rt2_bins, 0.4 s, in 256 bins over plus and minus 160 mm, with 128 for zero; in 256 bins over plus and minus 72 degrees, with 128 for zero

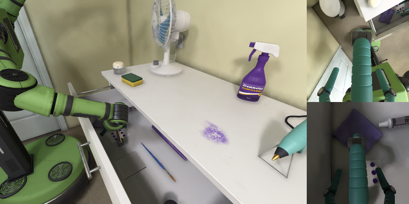R 386 -404 46, 3 68 -73, 88 33 34, 95. L 452 -30 561, 0 0 -100, 0 -100 0, 102. Camera 240 -963 515, 49 70 -52, 83 -56 3

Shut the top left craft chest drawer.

0 127 110 172 109 128 124 121 128 128 128 128 128 128 0
